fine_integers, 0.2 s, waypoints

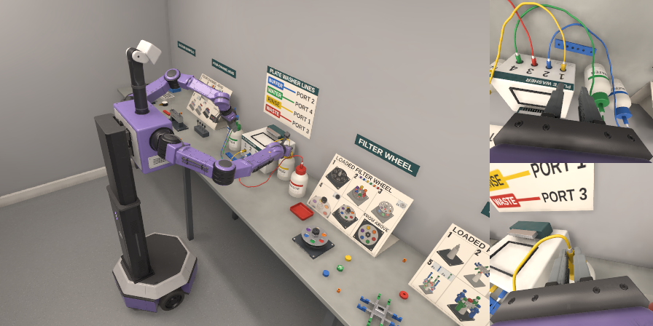R 696 -375 200, 85 38 -37, 41 -91 -1, 14. L 543 -66 220, 38 -1 -92, 2 100 0, 30. Base. Camera -419 -1431 1108, 51 65 -56, 81 -59 5
69555,-37538,20005,-23671,-5003,-16038,1426,54349,-6642,21955,224,27508,-66,3026,0,0,0

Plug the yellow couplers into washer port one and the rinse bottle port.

69622,-37591,19203,-23754,-5052,-15984,26,54270,-6619,22151,194,27550,-27,3026,9,0,1
